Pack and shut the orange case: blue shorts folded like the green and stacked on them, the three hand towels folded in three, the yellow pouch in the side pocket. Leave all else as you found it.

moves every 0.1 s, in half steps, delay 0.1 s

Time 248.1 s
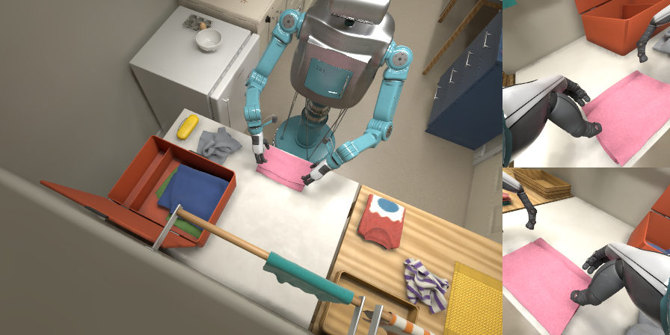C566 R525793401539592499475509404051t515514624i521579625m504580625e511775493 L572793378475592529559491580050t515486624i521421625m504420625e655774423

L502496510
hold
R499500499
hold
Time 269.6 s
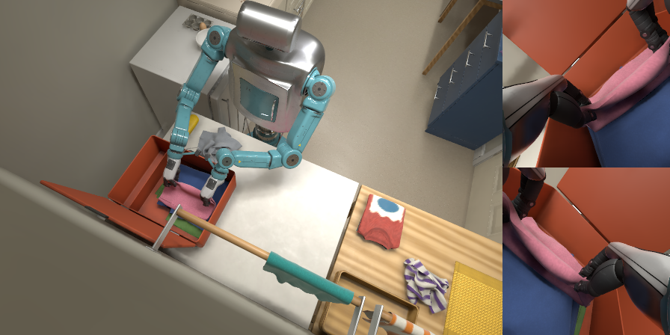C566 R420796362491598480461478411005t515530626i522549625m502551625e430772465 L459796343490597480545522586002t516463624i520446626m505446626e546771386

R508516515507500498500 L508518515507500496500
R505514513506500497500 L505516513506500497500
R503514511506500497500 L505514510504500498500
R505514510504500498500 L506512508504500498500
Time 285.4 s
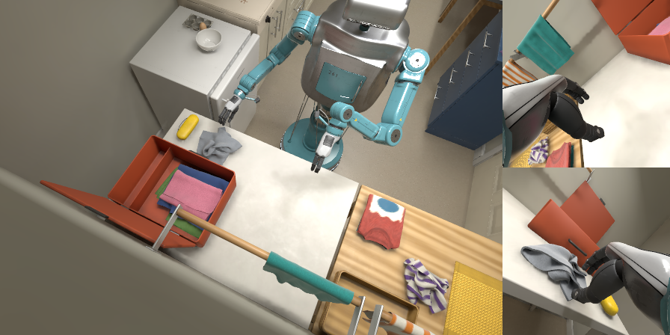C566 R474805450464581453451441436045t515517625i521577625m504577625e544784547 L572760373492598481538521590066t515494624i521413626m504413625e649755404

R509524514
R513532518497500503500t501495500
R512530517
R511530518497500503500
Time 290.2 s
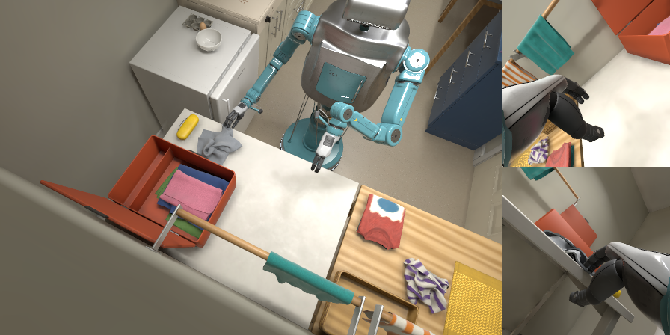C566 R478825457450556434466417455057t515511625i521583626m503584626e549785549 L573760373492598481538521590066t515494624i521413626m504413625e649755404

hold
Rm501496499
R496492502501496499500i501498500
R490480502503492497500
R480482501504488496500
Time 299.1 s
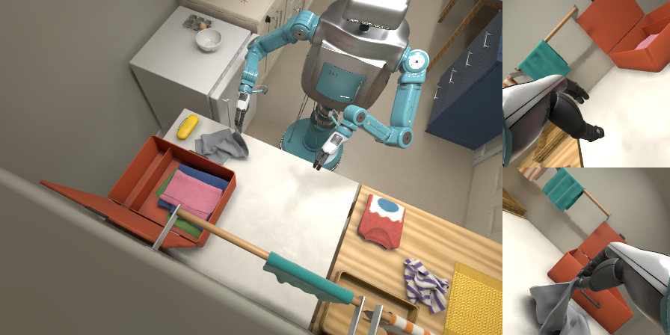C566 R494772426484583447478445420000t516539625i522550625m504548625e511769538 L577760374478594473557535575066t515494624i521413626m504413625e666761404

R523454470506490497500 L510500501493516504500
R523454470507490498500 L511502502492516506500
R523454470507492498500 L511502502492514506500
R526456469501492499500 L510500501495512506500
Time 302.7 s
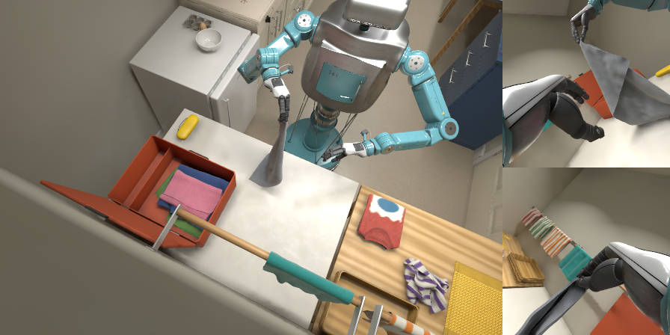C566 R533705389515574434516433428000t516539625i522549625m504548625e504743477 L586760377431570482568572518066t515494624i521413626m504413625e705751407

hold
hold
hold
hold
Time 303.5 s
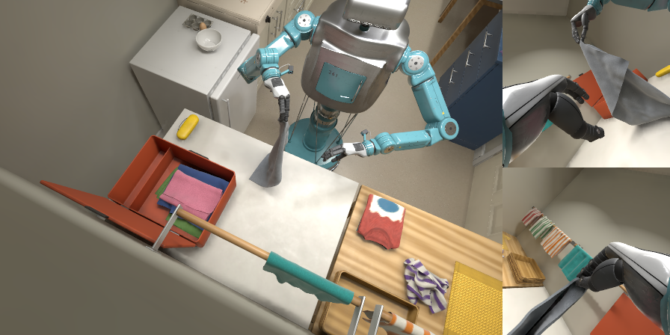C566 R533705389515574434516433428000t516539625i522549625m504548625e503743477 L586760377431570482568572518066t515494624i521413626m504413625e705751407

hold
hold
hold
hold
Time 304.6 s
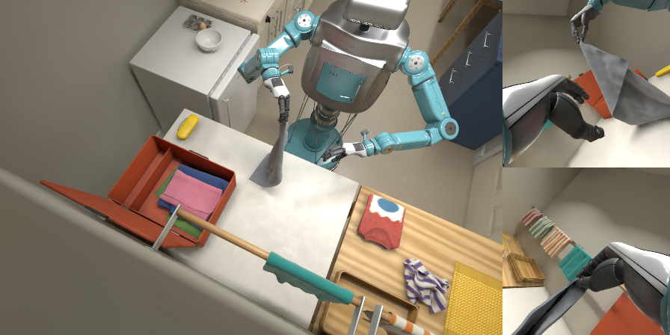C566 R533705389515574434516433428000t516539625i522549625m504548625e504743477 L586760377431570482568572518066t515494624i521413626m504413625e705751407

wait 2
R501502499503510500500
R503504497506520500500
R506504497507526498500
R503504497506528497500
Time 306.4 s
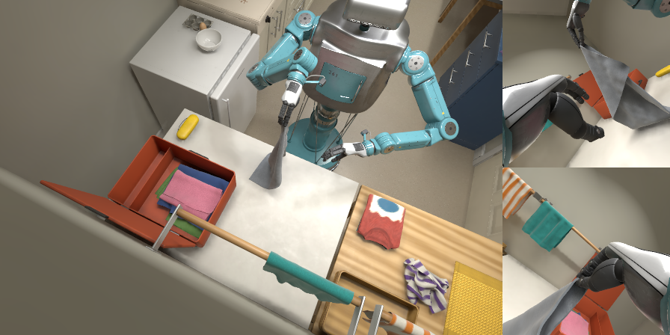C566 R534709387477583450460445427000t516539625i522549625m504548625e515734461 L586760377431570482568571518066t515494624i521413626m504413625e705751407

R504504496504526498500
R504504496506526497500
R503504494506526497500e519472480
R504504496507526498500e509458484
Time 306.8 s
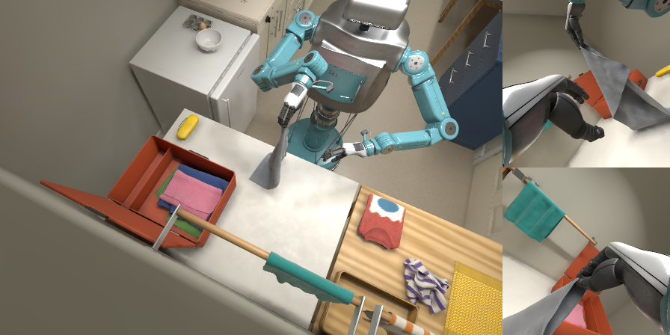C566 R534710386470586458446448434000t516539625i522549625m504548625e520730456 L586760377431570482568571518066t515494624i521413626m504413625e705751407

R505504494506526500500e490426496
R505504494506526500500e478388509
R498504496506528497500e484378515
R496502499504526496500e502396510
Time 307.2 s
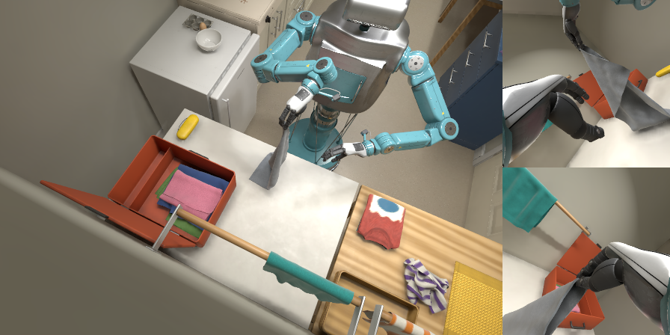C566 R535711385463587468434451443000t515539625i522549625m504548625e517711457 L586760377431570482568572518066t515494624i521413626m504413625e705751407

R499500499503516497500
hold
R500502500501500499500
R500500500
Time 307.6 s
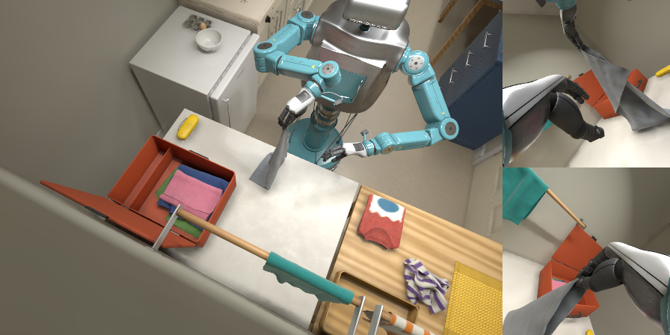C566 R534711385462588472429453448000t515540625i522549625m504548625e518704457 L586760377431570482568571518066t515494624i521413626m504413625e705751407

hold
hold
hold
hold
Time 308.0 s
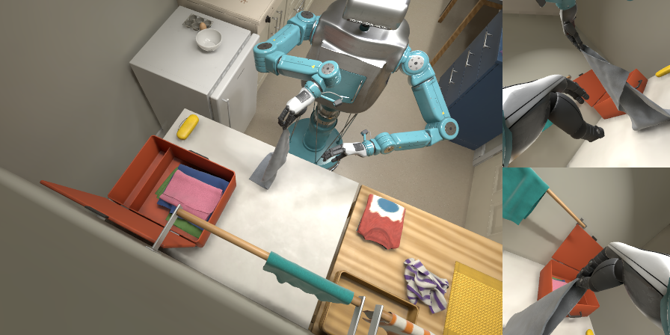C566 R534711385462588472429453448000t515540625i522549625m504548625e518704457 L586760377431570482568572518066t515494624i521413626m504413625e705751407

hold
hold
hold
hold
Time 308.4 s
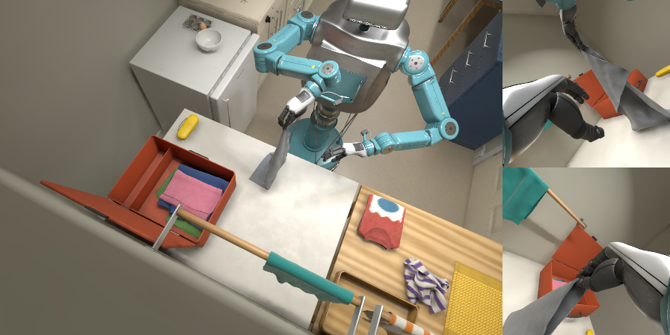C566 R534711385462588472429453448000t515540625i522549625m504548625e518704457 L586760377431570482568572518066t515494624i521413626m504413625e705751407

hold
hold
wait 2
R500496500 L500496500499500501500
R500484503e502484504 L500484500e501480499
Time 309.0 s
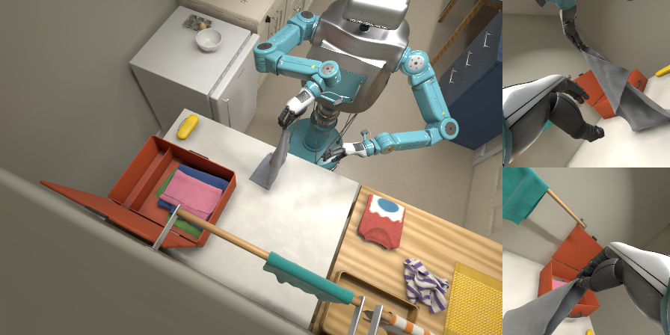C566 R534711385462588472429453448000t515540625i522549625m504548625e518704457 L586760377431570482568572518066t515494624i521413626m504413625e705751407

R500466503e506474505 L501468501e501462501
R500450503e510468504 L501452501e500450503
R503446503e514472500 L500446503e500448503
R503450500e514474500 L500450500e499450501
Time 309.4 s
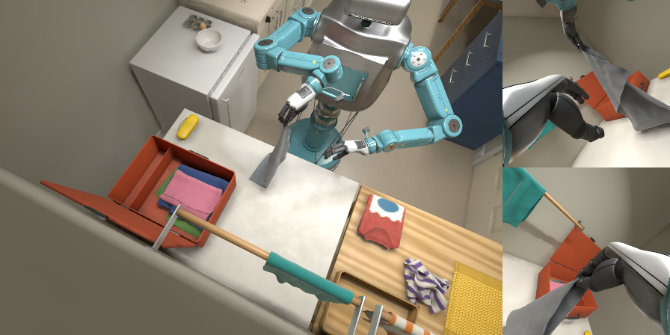C566 R534703386462588472429453448000t515540625i522549625m504548625e520698458 L586752377430569481567572517066t515494624i521413626m504413625e705742408

R501458499e511478500 L500458500e500454503
R499462499e510480501 L500462500e499456504
R499460499e511480500 L500458500e499452504
R499458499e514480500 L500458500e497450503
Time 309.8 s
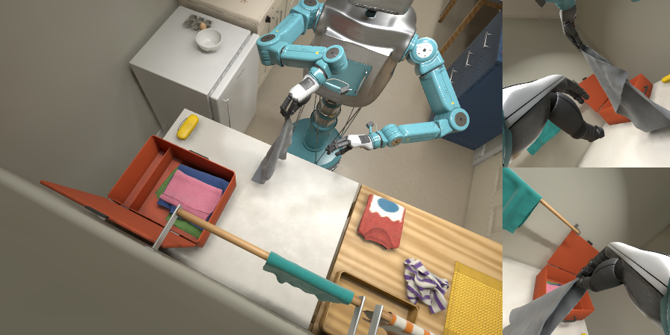C566 R534694385462588472429453448000t515540625i522549625m504548625e523693458 L586743377430569481567572518066t515494624i521413626m504413625e705732408

R501462499e514482500 L499462499e497450503
R499474499e510486501 L499474499e497456503
R499490499 Le499474501
hold
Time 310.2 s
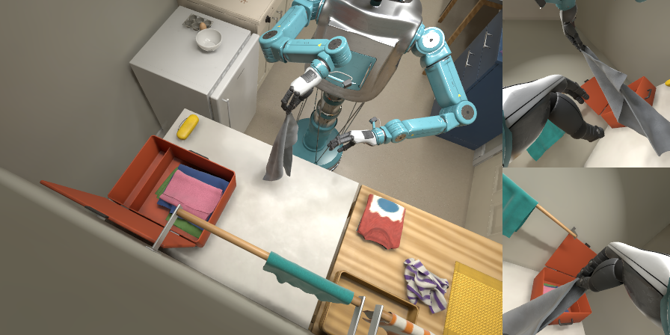C566 R534687385462588472429453448000t515540625i522549625m504548625e525690458 L586736377430569481567572517066t515494624i521413626m504413625e705724409

hold
hold
hold
hold
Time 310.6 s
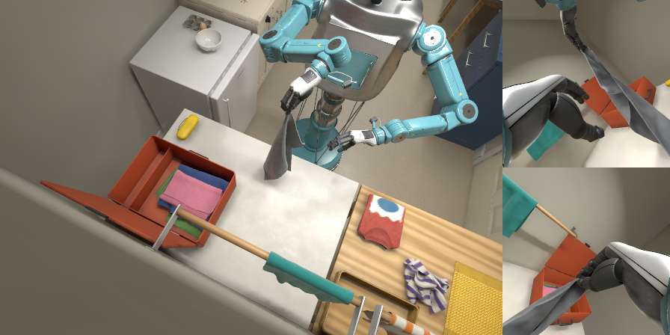C566 R534688385462588472429453448000t515540625i522549625m504548625e525690458 L586737377430569482567572518066t515494624i521413626m504413625e705724409

hold
hold
hold
hold
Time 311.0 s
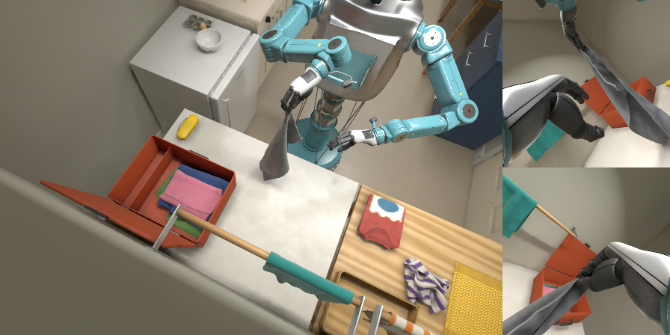C566 R534688385462588472429453448000t515540625i522549625m504548625e525690458 L586736377430569481567572518066t515494624i521413626m504413625e705724409

hold
hold
hold
hold
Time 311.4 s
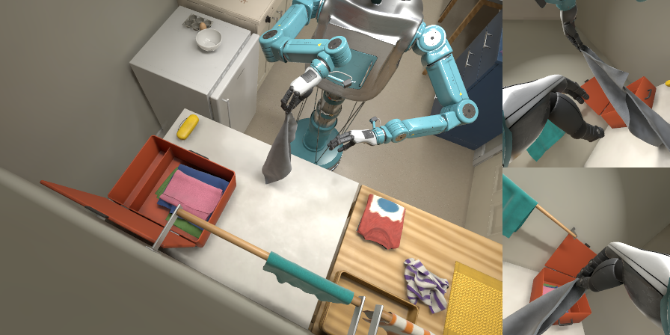C566 R534688385462588472429453448000t515540625i522549625m504548625e525690458 L586736377430569481567572518066t515494624i521413626m504413625e705724409

hold
hold
hold
hold
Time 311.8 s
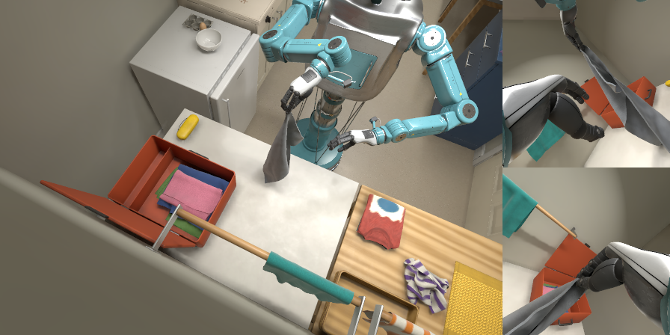C566 R534688385462588472429453448000t515540625i522549625m504548625e525690458 L586736377430569481567572518066t515494624i521413626m504413625e705724409

hold
hold
hold
hold
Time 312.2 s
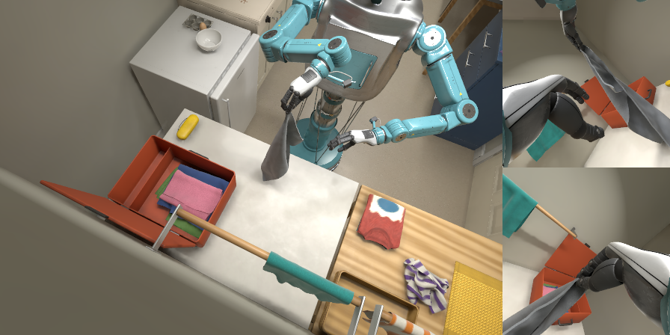C566 R534688385462588472429453448000t515540625i522549625m504548625e525690458 L586736377430569481567572518066t515494624i521413626m504413625e705724409

hold
hold
hold
hold
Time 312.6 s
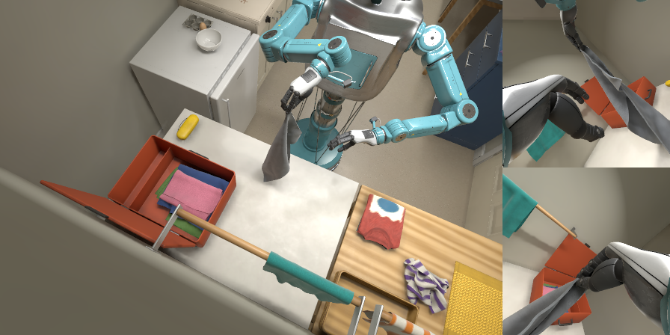C566 R534688385462588472429453448000t515540625i522549625m504548625e525690458 L586736377430569481567572518066t515494624i521413626m504413625e705724409

hold
hold
hold
hold
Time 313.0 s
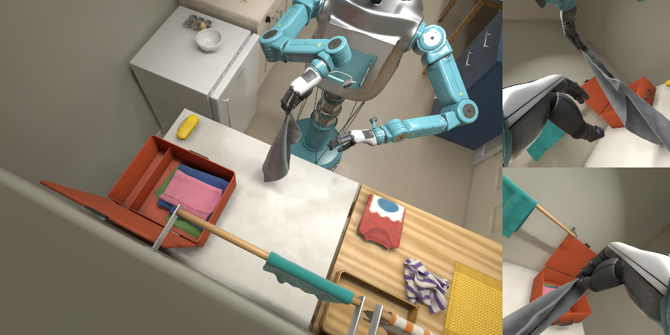C566 R534688385462588472429453448000t515540625i522549625m504548625e525690458 L586736377430569481567572518066t515494624i521413626m504413625e705724409

hold
hold
hold
hold
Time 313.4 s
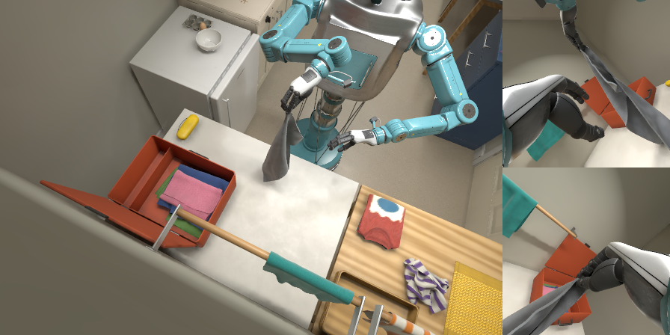C566 R534688385462588472429453448000t515540625i522549625m504548625e525690458 L586736377430569481567572518066t515494624i521413626m504413625e705724409

hold
hold
hold
hold
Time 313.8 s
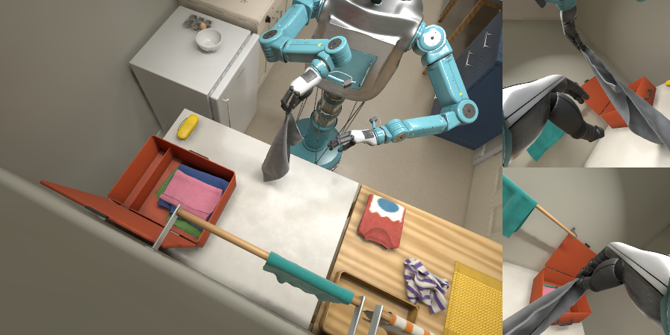C566 R534688385462588472429453448000t515540625i522549625m504548625e525690458 L586736377430569481567572518066t515494624i521413626m504413625e705724409

hold
hold
hold
hold
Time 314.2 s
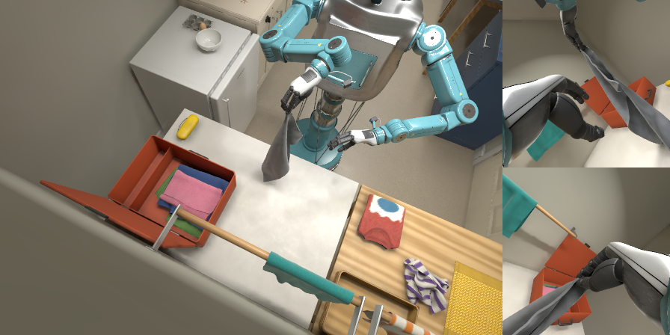C566 R534688385462588472429453448000t515540625i522549625m504548625e525690458 L586736377430569481567572518066t515494624i521413626m504413625e705724409

hold
hold
hold
hold
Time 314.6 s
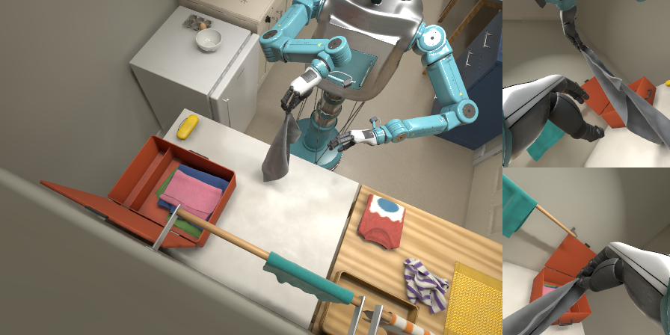C566 R534688385462588472429453448000t515540625i522549625m504548625e525690458 L586736377430569481567572518066t515494624i521413626m504413625e705724409

hold
hold
hold
hold
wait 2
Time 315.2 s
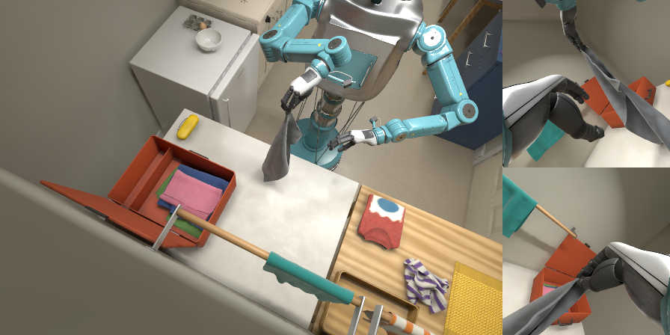C566 R534688385462588472429453448000t515540625i522549625m504548625e525690458 L586736377430569481567572518066t515494624i521413626m504413625e705724409

hold
hold
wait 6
Le503484494
Le502470489
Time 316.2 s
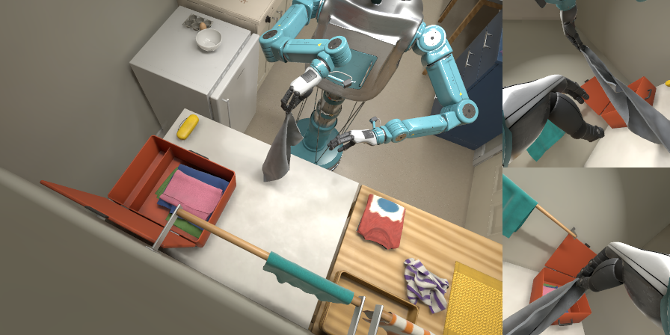C566 R534688385462588472429453448000t515540625i522549625m504548625e525690458 L586736377430569481567572518066t515494624i521413626m504413625e705723408

hold
Le501474490
hold
Le500478492
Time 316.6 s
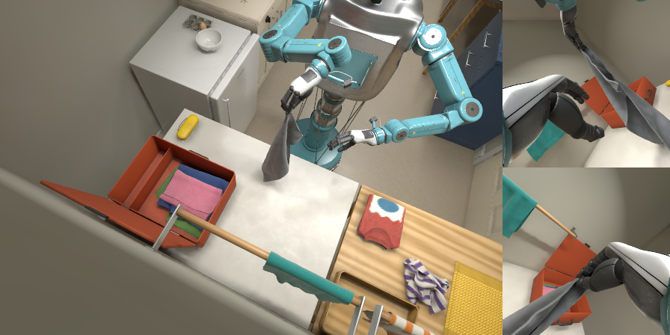C566 R534688385462588472429453448000t515540625i522549625m504548625e525690458 L586736377430569481567572517066t515494624i521413626m504413625e706718407

hold
Le500478492
hold
hold
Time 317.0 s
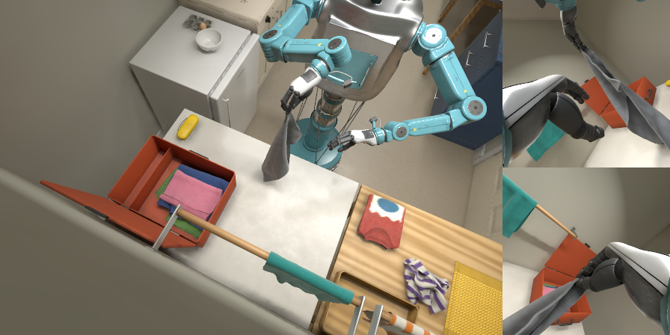C566 R534688385462588472429453448000t515540625i522549625m504548625e525690458 L586736377430569481567572517066t515494624i521413626m504413625e706714405

Le498484496
hold
Le500482494
hold
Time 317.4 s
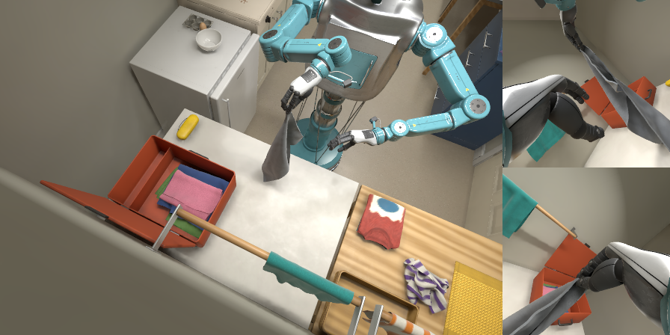C566 R534687385462588472429453448000t515540625i522549625m504548625e525690458 L586736377430569481567572518066t515494624i521413626m504413625e706711404

Le500480494
L499500501503498503500t500495500i500504500m500504500
L493500504512494511500t500490500i500509500m500510500
L489502509520490516500t500494500i500503500m500502500e496534507
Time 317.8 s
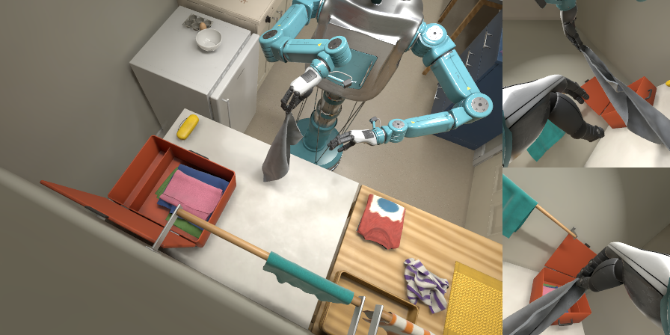C566 R534688385462588472429453448000t515540625i522549625m504548625e525690458 L586736377430569482566573519062t515492624i521415626m504415625e705711404

L489502509523486519500t500499500m500501500e495538509
L489500509522486520500t500497500i500503500m500503500e492542512
L488502510522486520500t500493499i500506499m500504499
L488500510522486520500t500499500i500501500m500501500
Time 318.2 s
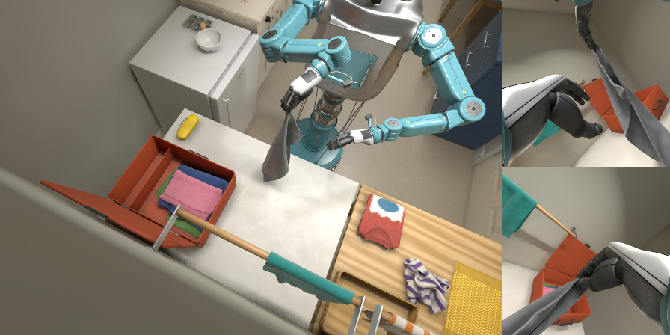C566 R534688385462588472429453448000t515540625i522549625m504548625e525690458 L583736379422561485553576537051t515486624i521420626m504420625e704719406

L489502509522486520500t500499500i500502500m500501500
L488502507522486520500t501489499i500508499m500505500
L488502510522486520500t500499500i500502500m500503500
L488502510522486520500
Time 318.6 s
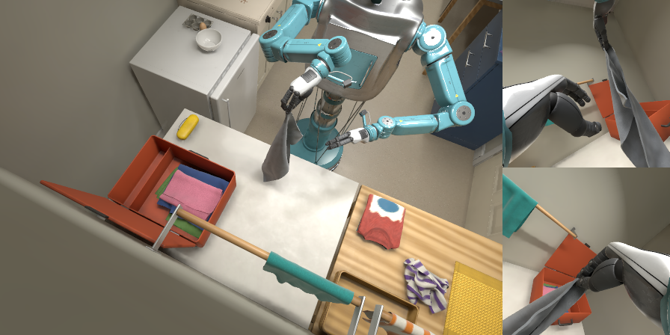C566 R534688385462588472429453448000t515540625i522549625m504548625e525690458 L580736381415551486537575554039t516479624i521426625m504423625e701729410

L488502510522486520500
L488502510522486520500
L486502512522486520500e476538516
L486502512522484520500e474536516
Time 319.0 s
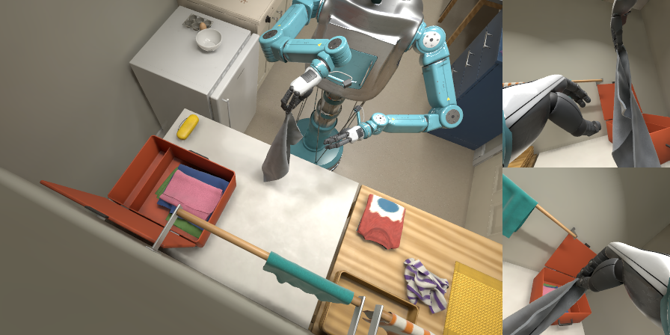C566 R534688385462588472429453448000t515539625i522549625m504548625e525690458 L578736383410541485520570569044t515483624i521423625m504424625e697737414

L486502512522484520500
L488502510520486519500
L486502509522486520500
L486502509522486520500
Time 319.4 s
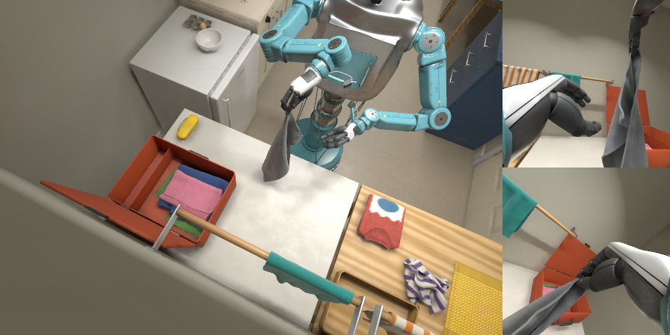C566 R534688385462588472429453448000t515539625i522549625m504548625e525690458 L575736385407530481503560580044t515483624i521423625m504424625e691745418

L486502512522486520500
L486502512522486520500e465532525
L486502512522486520500
L486502512520486519500
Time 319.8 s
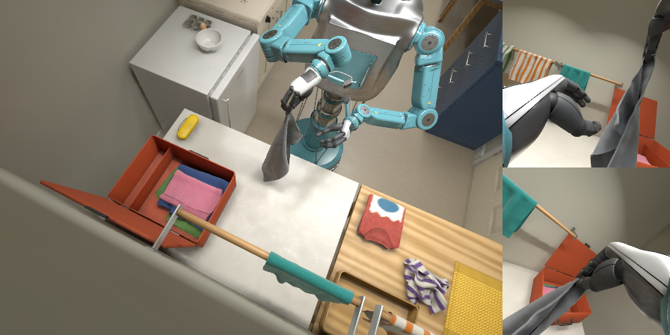C566 R534688385462588472429453448000t515539625i522549625m504548625e525690458 L572736387405520476487545588044t515483624i521423625m504424625e684752424

L486502512520486519500
L486500512522486520500
L485500510522486520500
L485502510522486520500e456520533
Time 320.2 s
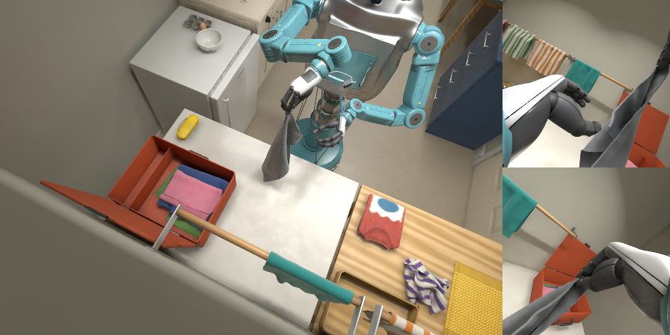C566 R534688385462588472429453448000t515539625i522549625m504548625e525690458 L569736389406510469473528592044t515483624i521423625m504424625e676758431

L486502512522486520500e456516533
L485502513523486519500e456514530
L485500513523486519500e454510523
L488500510518488516500e462506520
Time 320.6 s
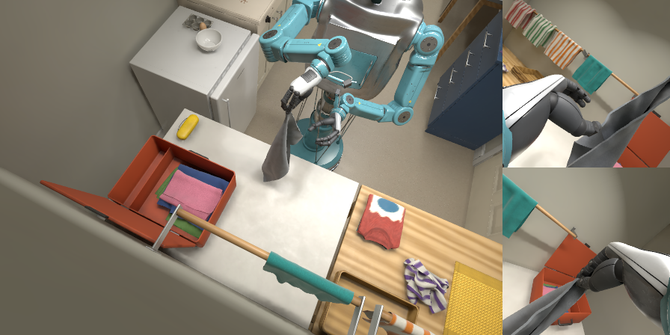C566 R534688385462588472429453448000t515539625i522549625m504548625e525690458 L566736392408503460461508592044t515483624i521423625m504424625e667761437

L493500504510492510500e479502511
Le493500504
hold
hold
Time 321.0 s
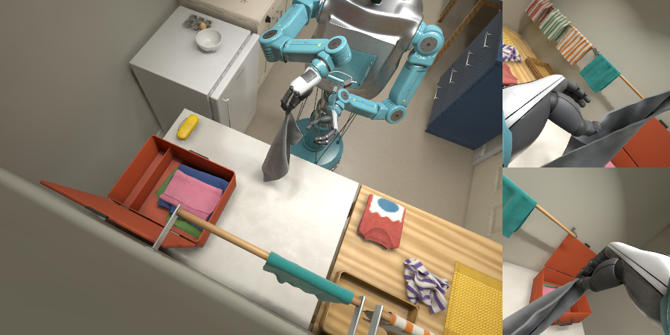C566 R534688385462588472429453448000t515539625i522549625m504548625e525690458 L565736392410500456456499590044t515483624i521423625m504424625e664761439

L490500496
L478500491
L473500488
L473500488
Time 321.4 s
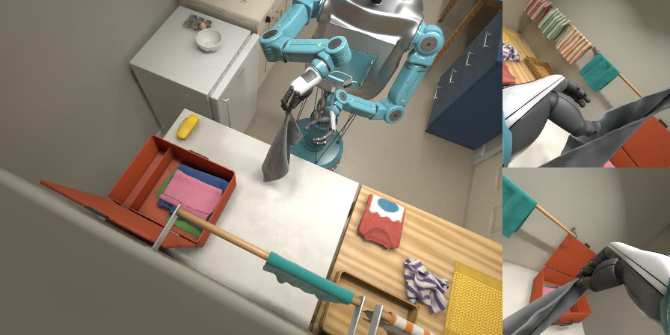C566 R534688385462588472429453448000t515539625i522549625m504548625e525690458 L562736391410500456456500590044t515483624i521423625m504424625e661760438

L474500490
L476500488
L474498487
L473500488
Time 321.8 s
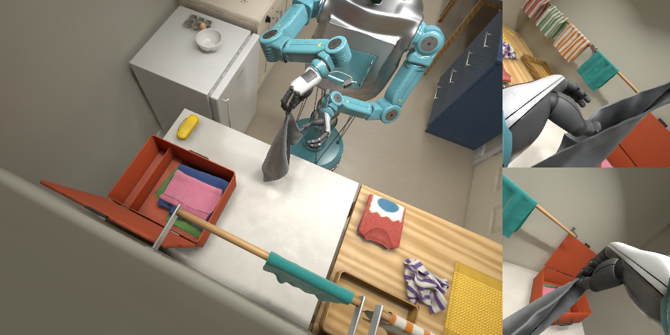C566 R534688385462588472429453448000t515539625i522549625m504548625e525690458 L556736388410500456456500590044t515483624i521423625m504424625e656759438

L474500490
L477500489
L484500493
hold
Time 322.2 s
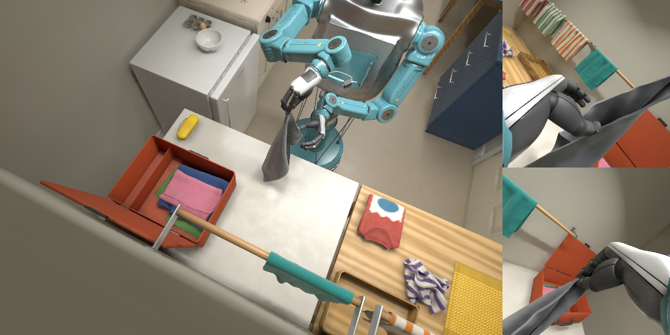C566 R534688385462588472429453448000t515539625i522549625m504548625e525690458 L551736386410500456456500590044t515483624i521423625m504424625e651757437

hold
hold
Lt500496500i500505500m500504500
hold
Lt500496500i500505500m500504500
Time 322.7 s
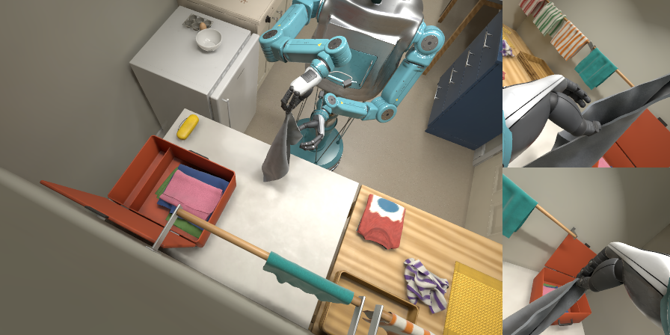C566 R534688385462588472429453448000t515539625i522549625m504548625e525690458 L551736386410500456456500590039t515480624i521427625m504426625e651757437

Lt500496500i500505500m500504500
Lt500496500i500505500m500504500
Lt500496500i500505500m500504500
Lt500496500i500505500m500504500
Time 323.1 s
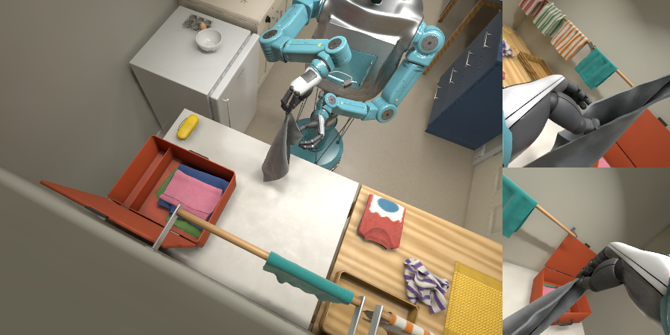C566 R534688385462588472429453448000t515539625i522549625m504548625e525690458 L551736386410500456456500590029t515476624i521433625m504431625e651757437

Lt500496500i500505500m500504500
Lt500496500i500506500m500504500
Lt500496500i500506500m500504500
Lt500496500i500506500m500504500
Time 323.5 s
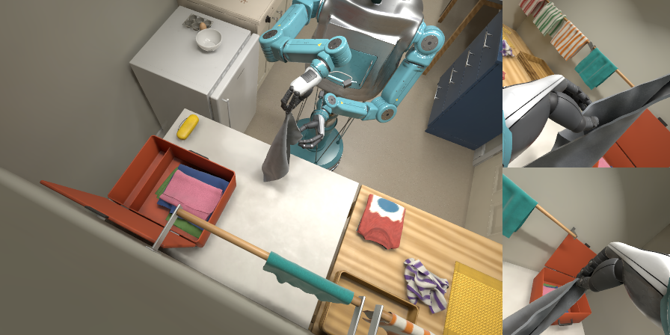C566 R534688385462588472429453448000t515539625i522549625m504548625e525690458 L551736386410500456456500590019t515472624i521439626m504436625e651757437

Lt500496500i500506500m500504500
Lt500496500i500506500m500504500
Lt500496500i500506500m500504500
Lt500495500i500506499m500504500
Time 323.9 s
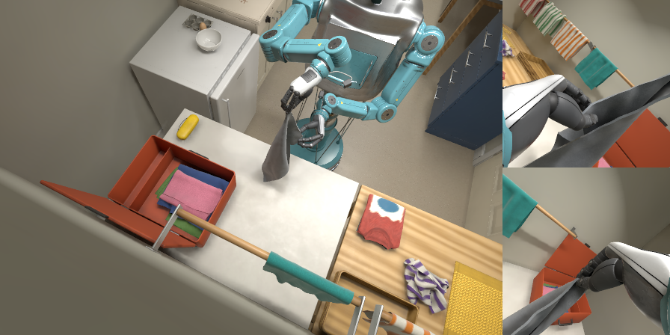C566 R534688385462588472429453448000t515539625i522549625m504548625e525690458 L551736386410500456456500590009t516467624i521446626m504440625e651757437

Lt499495500i500507499m500504500
Lt499495500i500506499m500505500
Lt500494500m500505500
Lt500493499m500505500
